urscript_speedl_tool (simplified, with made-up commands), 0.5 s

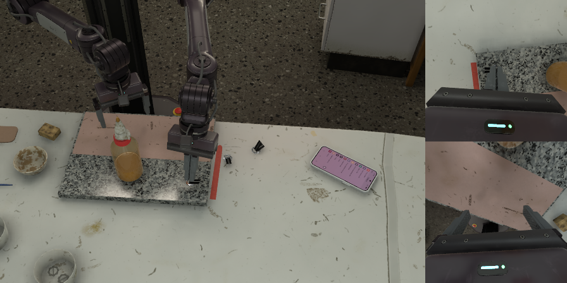R -244 1002 897, 0 100 0, -92 0 -39, 110. L -66 1011 709, -10 93 -34, -96 0 27, 2. Camera 1074, -1 78 63, 100 1 0

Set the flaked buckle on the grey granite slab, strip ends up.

right: speedl(in_tool([0.000, 0.000, 0.000, 0.00, 0.00, 0.00]), a=5)
right: rq_move(0)
left: speedl(in_tool([-0.010, 0.004, 0.035, 0.00, -0.01, 0.02]), a=5)
left: rq_move(166)
